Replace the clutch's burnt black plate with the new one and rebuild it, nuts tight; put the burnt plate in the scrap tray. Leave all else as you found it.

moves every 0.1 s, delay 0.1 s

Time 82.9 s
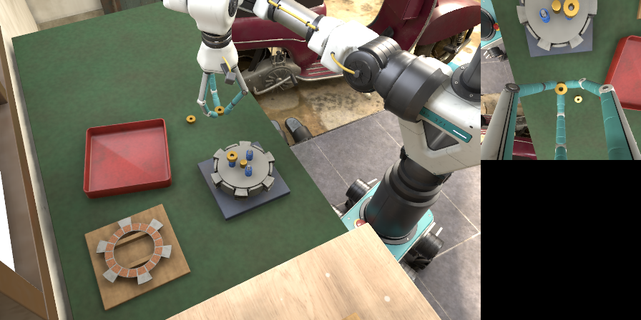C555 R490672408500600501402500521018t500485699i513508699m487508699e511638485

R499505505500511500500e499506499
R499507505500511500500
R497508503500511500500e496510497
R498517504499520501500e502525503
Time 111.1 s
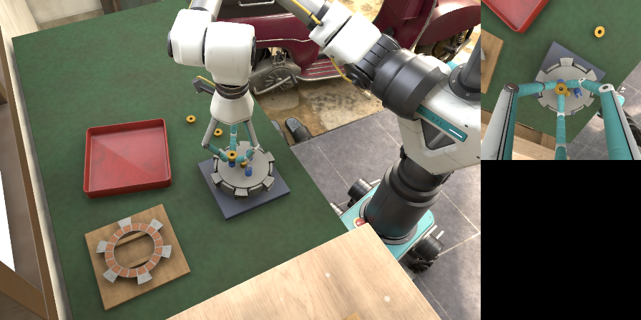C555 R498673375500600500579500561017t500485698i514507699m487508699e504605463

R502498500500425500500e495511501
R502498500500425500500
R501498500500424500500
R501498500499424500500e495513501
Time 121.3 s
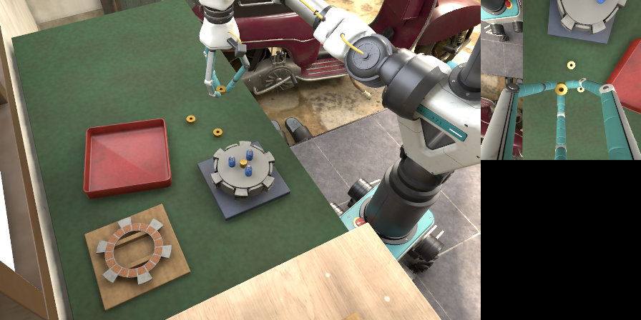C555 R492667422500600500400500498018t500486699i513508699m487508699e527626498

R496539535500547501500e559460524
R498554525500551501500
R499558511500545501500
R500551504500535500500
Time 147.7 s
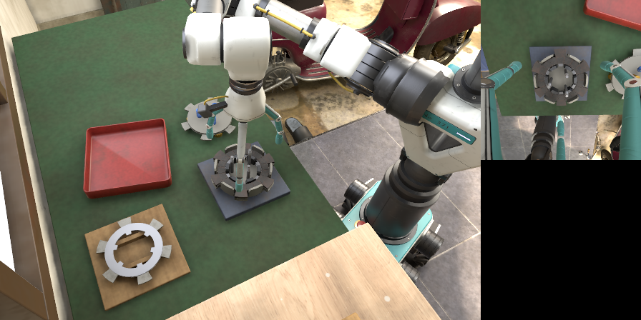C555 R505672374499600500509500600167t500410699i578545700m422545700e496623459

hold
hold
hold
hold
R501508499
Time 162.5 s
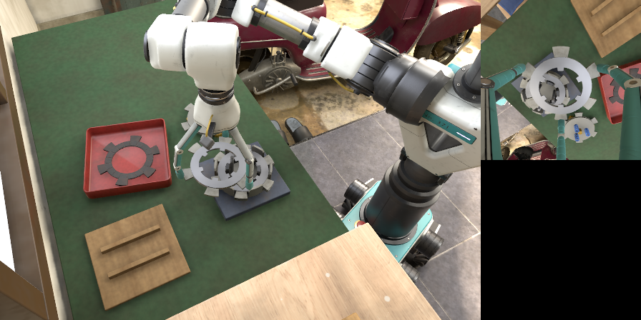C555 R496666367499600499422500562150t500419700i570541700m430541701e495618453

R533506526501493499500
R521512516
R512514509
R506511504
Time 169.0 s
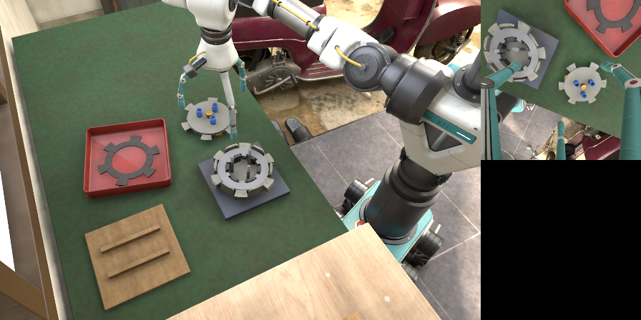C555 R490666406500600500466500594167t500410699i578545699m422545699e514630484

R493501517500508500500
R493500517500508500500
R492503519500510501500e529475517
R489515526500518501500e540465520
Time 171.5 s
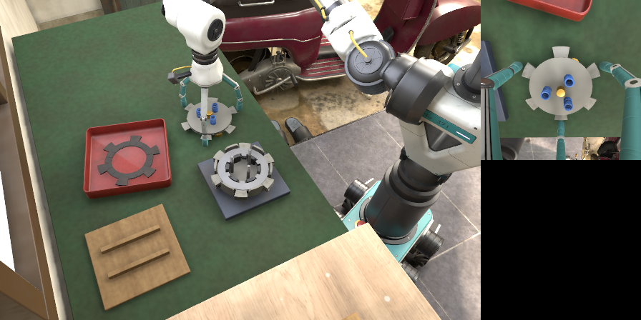C555 R483694422500600500509500600158t500414699i574543700m426543699e535615496

Rt500505500i496498500
Rt500505501i494497502m507496502
Rt500512502i484491503m517490503
Rt500520503i473485504m528484504
Rt500521503i472484503m529483503
hold
hold
Rm528484503
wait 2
R501490500
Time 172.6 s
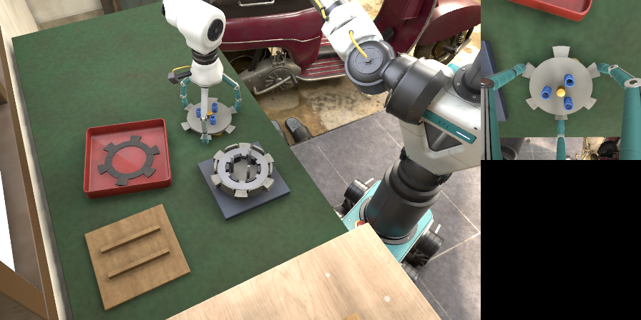C555 R483694422500600500509500600150t500419700i571541700m430541700e535615496

R501479500
R501462500
R502448499e498499499
R504444495
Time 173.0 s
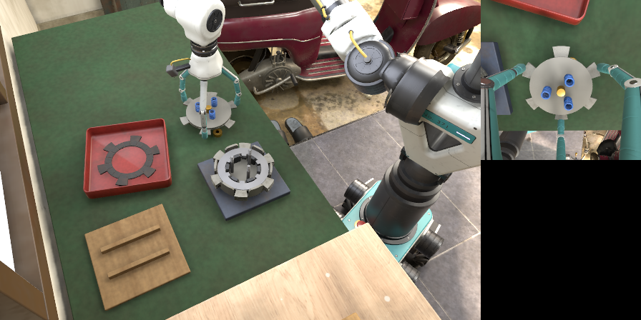C555 R483684423500600500509500600150t500419700i571541700m430541700e535614495

R507447489
R513457477e485491487
R518466465e482484482
R524479452e475484476
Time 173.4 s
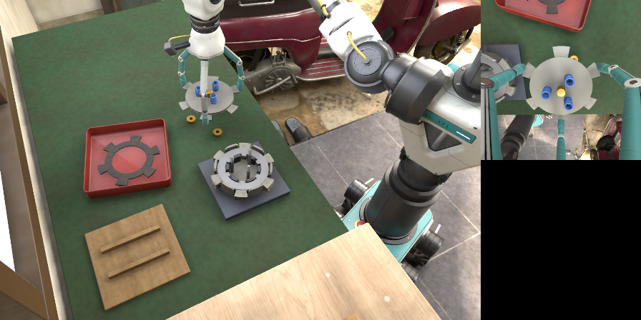C555 R486668416500600500509500600150t500419700i571541700m430541700e531611492

R528488444e471484471
R529494440e472478466
R530496438499499500500e479467462
R530497439e482464458
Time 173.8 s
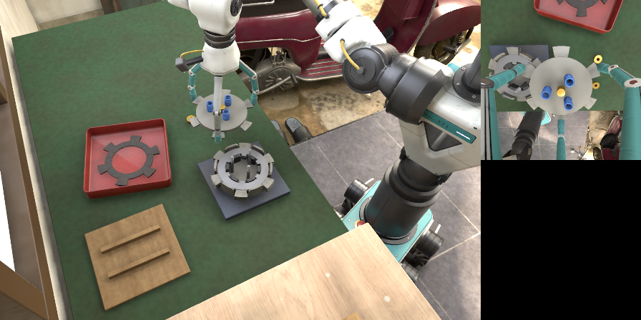C555 R495666396500600501509499600150t500419700i571541700m430541700e522602480

R530498440e486464456
R525501448
R520505460
R513510475
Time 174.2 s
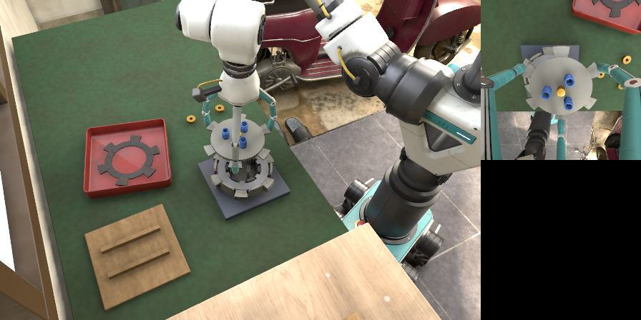C555 R503667378500600501508499600150t500419700i571541700m430541700e518589465

R508514486
R504511494
hold
hold
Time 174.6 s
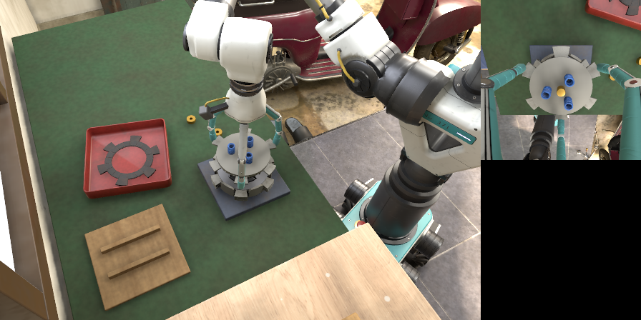C555 R505671374500600500508500600150t500419700i571541700m430541700e517588462

hold
R501502500
R502505500
R502508500
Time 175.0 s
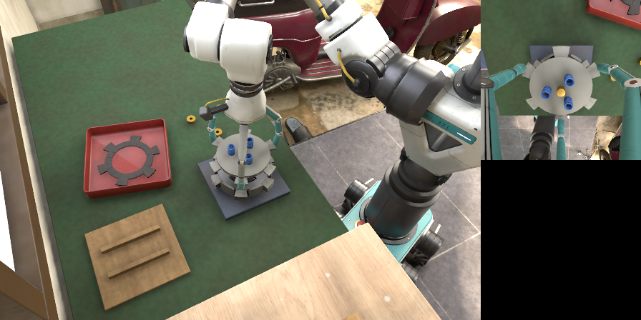C555 R505672374500600500508500600150t500419700i571541700m430541700e517588462

R502508500
R501508500
R501508500
R501511500
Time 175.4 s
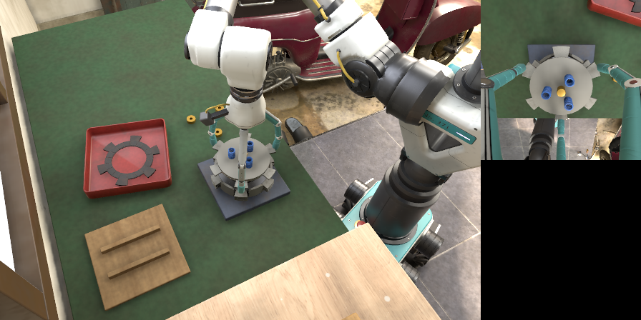C555 R505675374500600500508500600150t500419700i571541700m430541700e516589462

R502513500
R502513500
R502511500
R501509500
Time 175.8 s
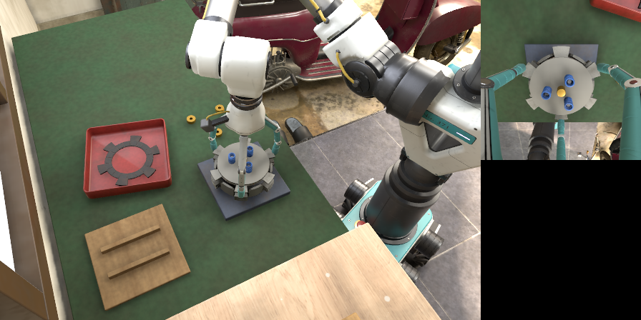C555 R505681374500600500508500600150t500419700i571541700m430541700e514590461

R501507500
R502504500
R502501500
hold
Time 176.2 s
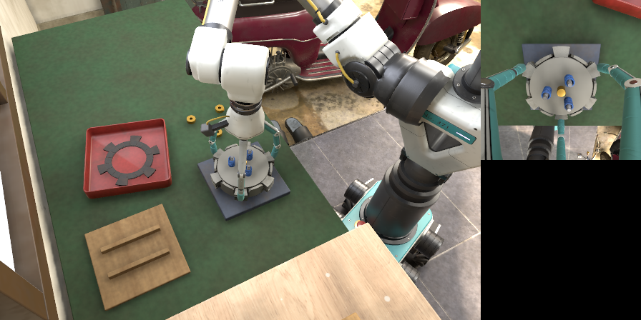C555 R505683374500600500508500600150t500419700i571541700m430541700e514591461

hold
R501499500t500515502i479488503m521488503
Rt500505501i493496501m507496501
Rt500499500i501500500m499500500
Rt500499500i501501500m499501500
Rt500498500i502501500m499501500
Rt500498500m499501500
Rt500495500i504502500m496502500
Ri503501500
Rt500497500i502501500
Rm499500500
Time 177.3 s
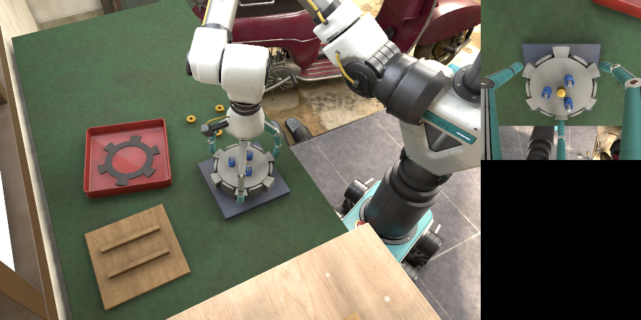C555 R505683374500600500508500600164t500412699i577544699m424544699e513591461

R502496500
R502486500
R501473500500498500500t500503500i497499500m503498500
R500459501500494500500t500509500i493496500m508495500
R498453505500490500500t500512500i490494500m511494500
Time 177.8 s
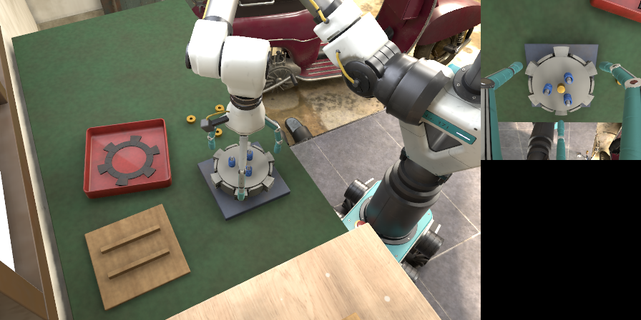C555 R505676374500600500506500600156t500416700i573542700m427542699e515590462

R490461516500488500500t500512500i490494500m511494500
R481475529500487500500t500512500i490494500m511494500
R471489541500486500500t500512500i490494500m511493500
R465495549500485500500t500512500i490494500m511493500
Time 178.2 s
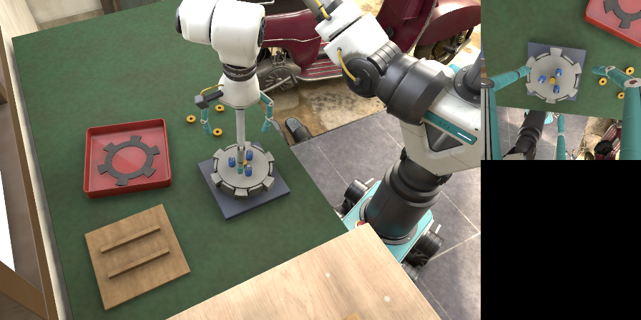C555 R499666382500600499491501600124t500432700i560535700m442534699e517596471

R462498553501484500500t500512500i490494500m511494500e496557535
R462499554501484500500t500512500i489494500m511494500e505542530
R462500553502484501500t500512500i489494500m511494500e517517526
R462501554502484501500t500512500i489494500m511494500e528496524
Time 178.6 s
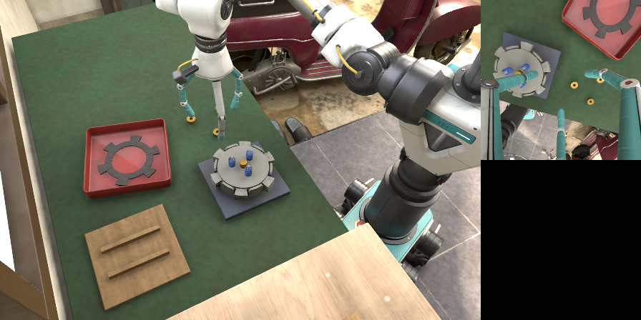C555 R485666401501600499472502596093t500448700i547527699m455526699e518612483

R463506554501484501500t500512500i490494500m510494500e527496521
R465516551501482501500t500512500i490494500m510494500e520505519
R471532541501481501500t500512500i490494500m510494500
R479545530501481501500t500512500i490494500m510494500
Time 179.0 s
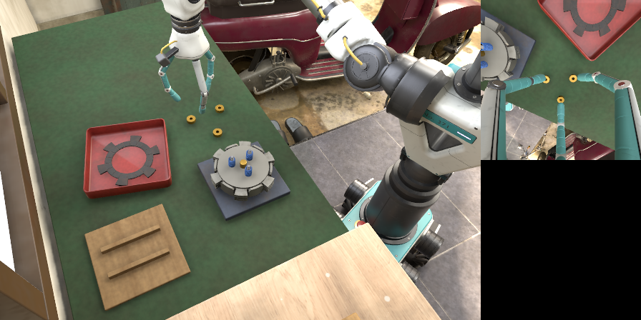C555 R473671418501600499453501588063t500463700i535520700m468519699e527612489

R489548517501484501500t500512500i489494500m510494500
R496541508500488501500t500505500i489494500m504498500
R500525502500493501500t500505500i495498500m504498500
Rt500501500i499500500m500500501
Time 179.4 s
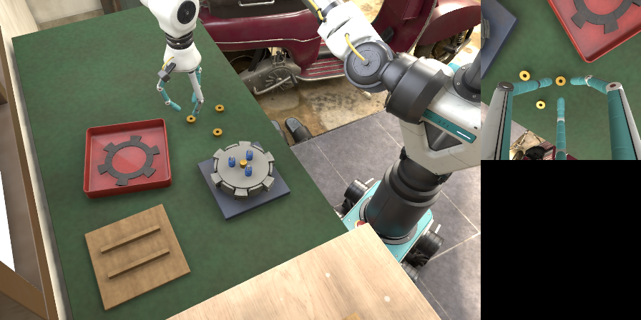C555 R470686423500600500439501580040t500474700i522513700m476514699e528615492

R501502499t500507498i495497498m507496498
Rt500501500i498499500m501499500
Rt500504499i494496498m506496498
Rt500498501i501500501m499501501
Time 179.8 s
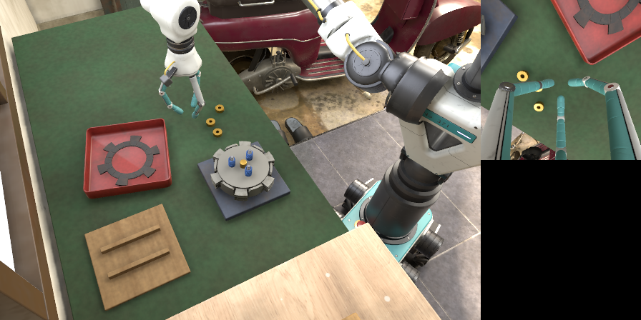C555 R470687423500600500439500579033t500478699i519512699m480512699e528615492

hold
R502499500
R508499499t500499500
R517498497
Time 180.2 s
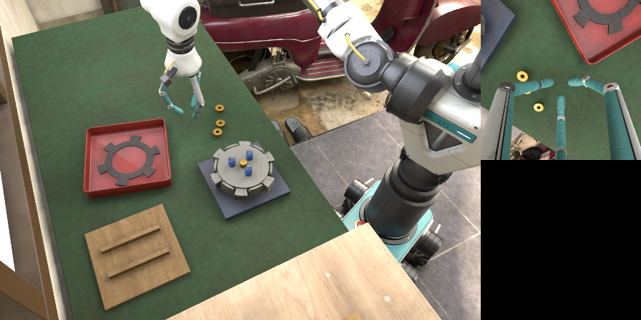C555 R471687423500600500439500579034t500477699i520511699m480512699e528615492

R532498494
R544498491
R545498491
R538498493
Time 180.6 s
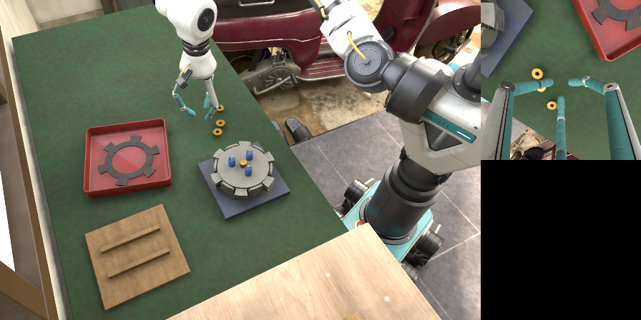C555 R481687421500600500439500579034t500476699i520511699m480512699e532613493

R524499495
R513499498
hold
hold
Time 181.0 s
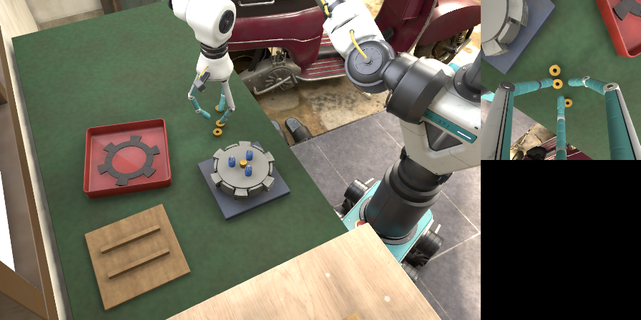C555 R489687419500600500439500579034t500476699i520511699m480512699e537610495

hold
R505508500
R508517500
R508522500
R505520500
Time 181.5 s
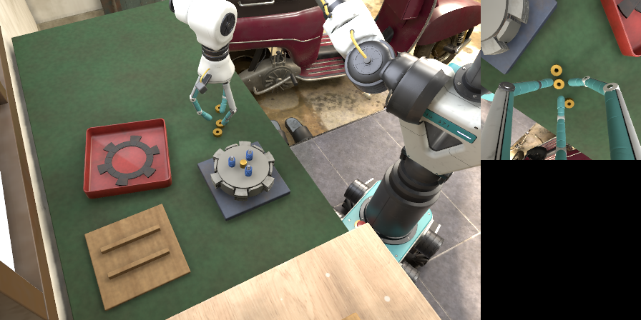C555 R490690419500600500439500579034t500476699i520511699m480512699e537611495

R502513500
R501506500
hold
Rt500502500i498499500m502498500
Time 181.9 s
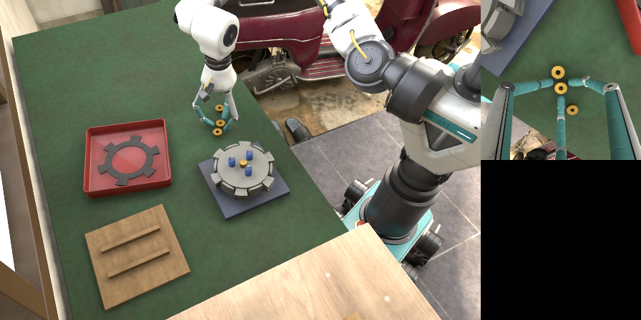C555 R490695419500600500439500579034t500476699i520511699m480512699e537611495

Rt500508500i493496500m507496500
Rt500501500i498499500m501499500
Rt500506499i492495498m508496498
Rt500513496i484491494m516491494
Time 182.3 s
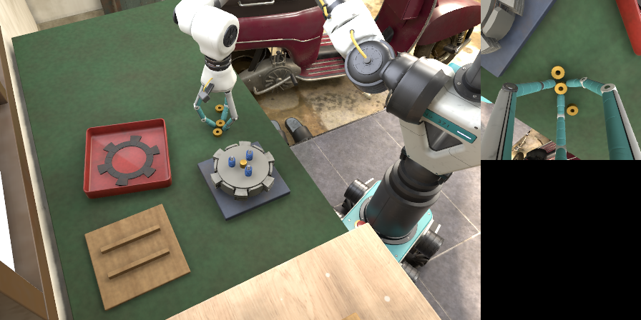C555 R490695419500600500439500579024t500481699i516509699m484509699e537611495

Rt500521493i475486490m525486490
hold
Rt500517494
Rt500516495m522487491
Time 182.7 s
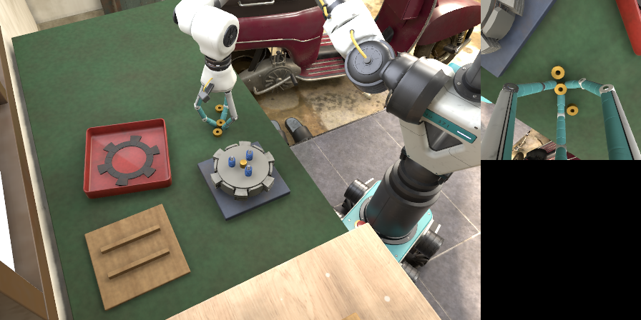C555 R490695419500600500439500579018t500485698i512508698m487508698e537611495

hold
Ri478486490
hold
hold
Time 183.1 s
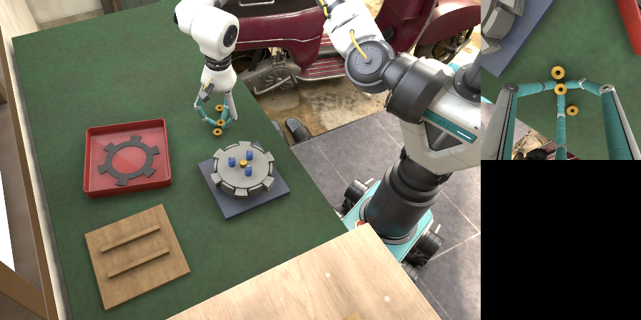C555 R490695419500600500439500579018t500484698i513508698m487508698e537611495

R501485499501493500500
R501469499501485500500
R502448497500473500500
R504435493500464500500e491509498
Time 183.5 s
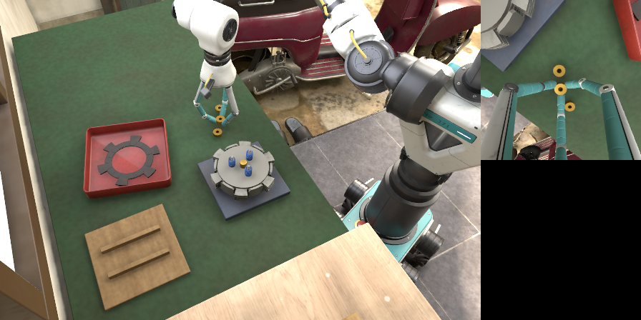C555 R490687419500600500428500569018t500484698i513508698m487508698e537611495

R510434479500456500500e473516489
R514444465500453500500e455522478
R517463457500459500500e447524470
R517480457500467499500e456512470
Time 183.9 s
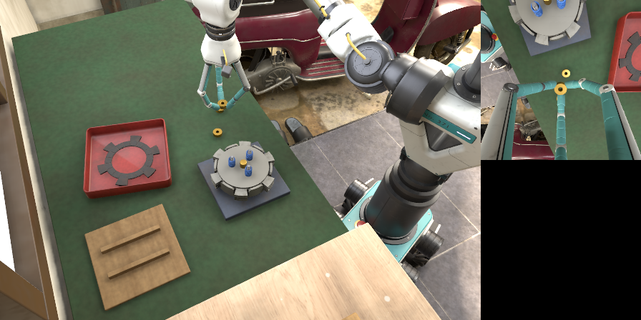C555 R494668409499600500403499524018t500484698i513508698m487508698e525617490

R517491459500474499500e475485473
R518495455500474500500e494453472
R521496446500471501500e500435464
R524498437499467500500e495438453
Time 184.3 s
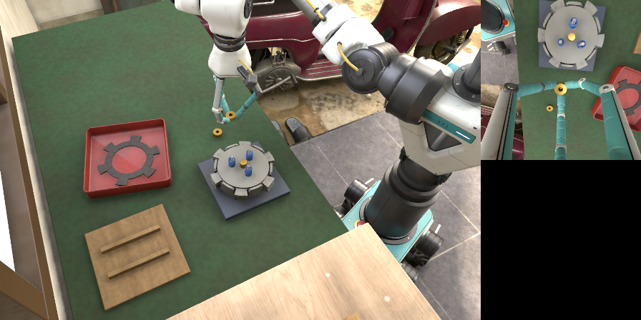C555 R499665394500600501400500491018t500484698i513508698m487508698e519604479

R525500431499464499500e489448445
R524503435498465499500
R519509451498470500500
R512513470498477500500
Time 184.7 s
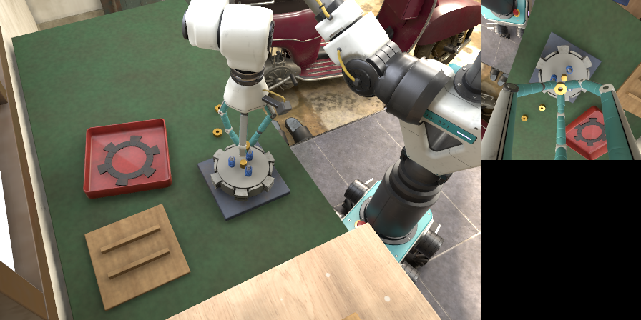C555 R507667372500600501412501452018t500484698i513508698m487508698e516587460

R506510487498486500500
R503505495
hold
hold
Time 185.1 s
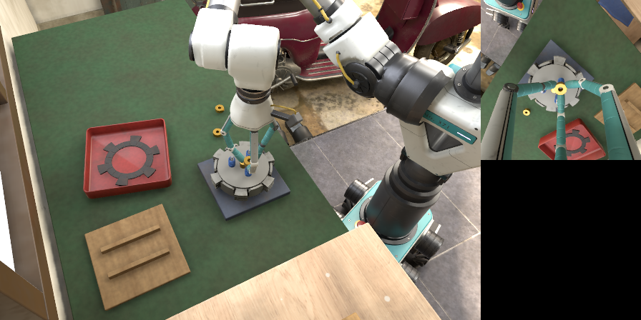C555 R508670368500600500419500442018t500484698i513508698m487508698e514587457

hold
R501500500500481500500m523488490
R501501500500465500500
R500503500500464500500
R501504500500475500500
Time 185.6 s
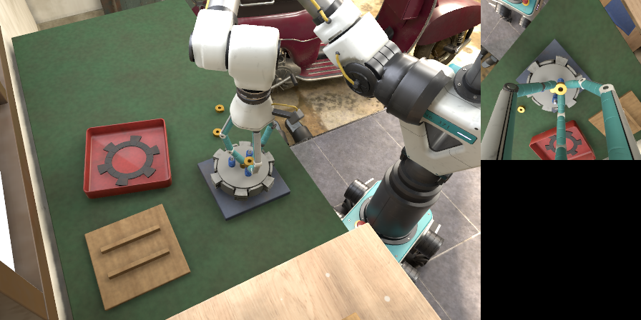C555 R508670368500600500435500424018t500484698i513507698m487509698e511591457

R501504500
R502504500
hold
hold
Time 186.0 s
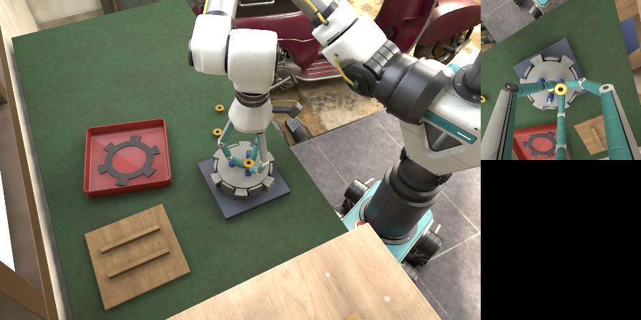C555 R508672368500600500448500415018t500484698i513507698m487509698e510592457

hold
hold
R501499500500524500500
R501499500500548500500
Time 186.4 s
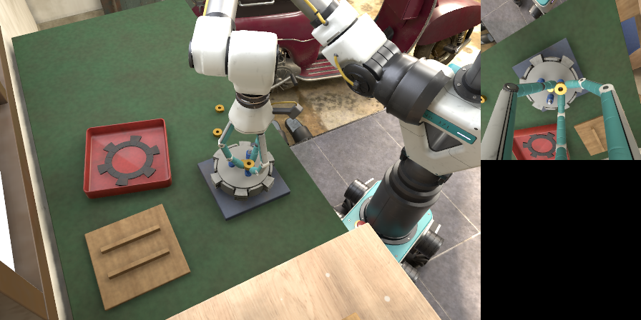C555 R508673368500600500443500418018t500484698i513507698m488509698e510592457

R501499500501565500500t500516495i477488490m521486491e515479497
R501499500501571500500
R502499500500572501500
R502498500500573501500
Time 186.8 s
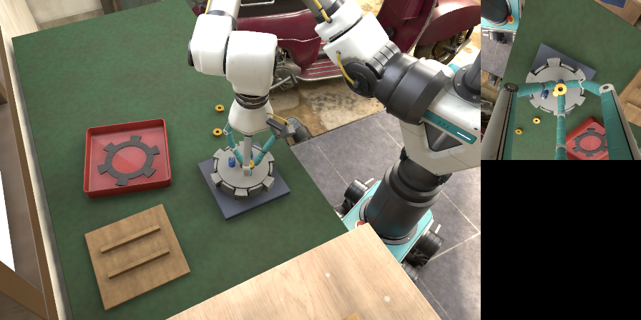C555 R507673368500600500401501484018t500484698i513507698m487508698e517583456

R501498500500573501500e517481495
R501499500500573500500e508490497
R501499500500573500500e504495499
R501499500500573500500e501499500
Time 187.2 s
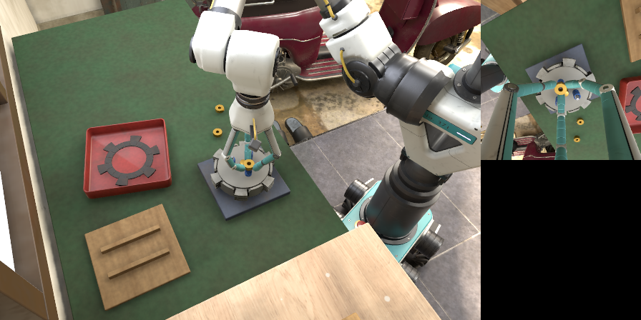C555 R507673368500600500424500565018t500484698i513507698m487508698e521578454

R501499500500573500500e499502500
R501499500500573501500e496505502
R502499500500572501500e497503501
R502499500500572501500e498501500
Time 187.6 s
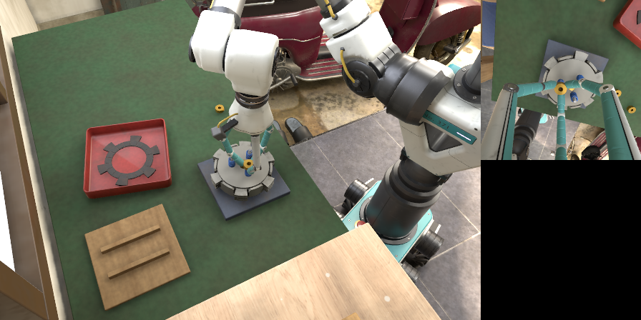C555 R507673369500600500500500600018t500484698i513508698m487508698e522578454

R502499500500573500500e498501500
R501499500500573500500e497503500
R501499500500573500500e496504500
R501499500500573500500e497503500
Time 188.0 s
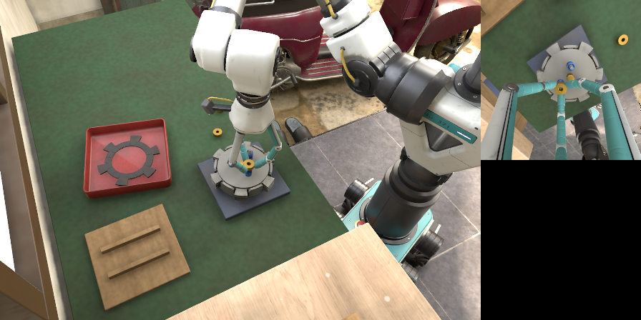C555 R508673369500600500576500565018t500485698i513508698m487508698e522577454

R502499500500573500500e498502500
R502499500500573500500e498502500
R501499499500573500500e499501499
R501499499500573500500e498502499
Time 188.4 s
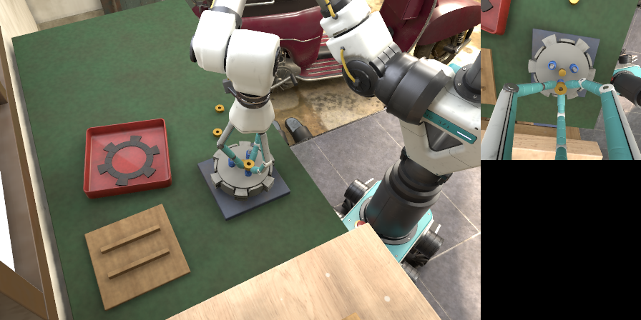C555 R508673369500600500599500484018t500485698i513508698m487508698e522577454

R501499499500573500500e497503500
R501499500500573500500t500515495i476488490e496504500
R501499500500573500500e500499498
R501499500500569500500t500512496i482491493m516490493
